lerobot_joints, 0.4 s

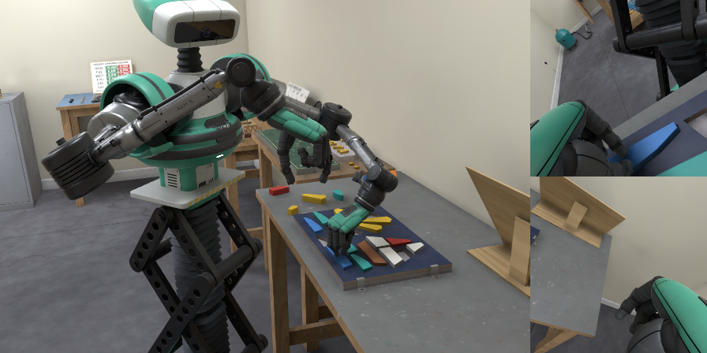R joints 72 69 -46 109 86 -80 8, 476 -262 1220, 1 0 -100, 87 49 1, 27, tips 15 18 125, 15 76 126, 7 44 74, -10 40 66, -21 39 60. L joints 61 37 -82 84 107 -77 -93, 385 88 890, -3 -1 -100, 66 75 -3, 0, tips 15 -37 125, 16 -55 126, 7 -44 74, -10 -41 66, -22 -39 60. Torso joints 364. Base. Camera 888 -1049 1522, -51 80 -32, 85 52 -5
{"right_j1.pos": 72.4, "right_j2.pos": 68.6, "right_j3.pos": -46.1, "right_j4.pos": 109.4, "right_j5.pos": 86.3, "right_j6.pos": -79.6, "right_j7.pos": 7.9, "right_grip.pos": 28, "right_thumb_x.pos": 15.2, "right_thumb_y.pos": 18.0, "right_thumb_z.pos": 124.5, "right_index_x.pos": 15.1, "right_index_y.pos": 75.8, "right_index_z.pos": 125.7, "right_middle_x.pos": 6.5, "right_middle_y.pos": 43.7, "right_middle_z.pos": 74.4, "right_ring_x.pos": -10.2, "right_ring_y.pos": 40.1, "right_ring_z.pos": 66.1, "right_little_x.pos": -21.3, "right_little_y.pos": 39.5, "right_little_z.pos": 59.7, "left_j1.pos": 61.2, "left_j2.pos": 37.1, "left_j3.pos": -81.7, "left_j4.pos": 83.7, "left_j5.pos": 106.8, "left_j6.pos": -76.9, "left_j7.pos": -92.9, "left_grip.pos": 0, "left_thumb_x.pos": 15.2, "left_thumb_y.pos": -37.2, "left_thumb_z.pos": 124.5, "left_index_x.pos": 16.3, "left_index_y.pos": -55.3, "left_index_z.pos": 125.7, "left_middle_x.pos": 6.7, "left_middle_y.pos": -44.0, "left_middle_z.pos": 74.0, "left_ring_x.pos": -10.1, "left_ring_y.pos": -40.6, "left_ring_z.pos": 66.2, "left_little_x.pos": -21.5, "left_little_y.pos": -38.6, "left_little_z.pos": 60.0, "t1.pos": 363.8, "forward.pos": 0.0, "left.pos": 0.0, "turn_left.pos": 0.0}

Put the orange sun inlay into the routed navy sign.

{"right_j1.pos": 72.4, "right_j2.pos": 68.7, "right_j3.pos": -46.1, "right_j4.pos": 109.4, "right_j5.pos": 86.3, "right_j6.pos": -79.6, "right_j7.pos": 7.9, "right_grip.pos": 28, "right_thumb_x.pos": 15.1, "right_thumb_y.pos": 17.5, "right_thumb_z.pos": 124.6, "right_index_x.pos": 15.1, "right_index_y.pos": 75.7, "right_index_z.pos": 125.7, "right_middle_x.pos": 6.6, "right_middle_y.pos": 43.7, "right_middle_z.pos": 74.1, "right_ring_x.pos": -10.3, "right_ring_y.pos": 40.4, "right_ring_z.pos": 65.8, "right_little_x.pos": -21.0, "right_little_y.pos": 39.5, "right_little_z.pos": 59.9, "left_j1.pos": 63.6, "left_j2.pos": 39.4, "left_j3.pos": -79.6, "left_j4.pos": 88.3, "left_j5.pos": 107.9, "left_j6.pos": -79.6, "left_j7.pos": -89.1, "left_grip.pos": 0, "left_thumb_x.pos": 15.1, "left_thumb_y.pos": -37.2, "left_thumb_z.pos": 124.2, "left_index_x.pos": 16.2, "left_index_y.pos": -56.0, "left_index_z.pos": 125.9, "left_middle_x.pos": 6.6, "left_middle_y.pos": -44.1, "left_middle_z.pos": 73.2, "left_ring_x.pos": -10.2, "left_ring_y.pos": -40.8, "left_ring_z.pos": 66.2, "left_little_x.pos": -21.2, "left_little_y.pos": -38.5, "left_little_z.pos": 59.9, "t1.pos": 363.8, "forward.pos": -0.1, "left.pos": 0.2, "turn_left.pos": 0.0}
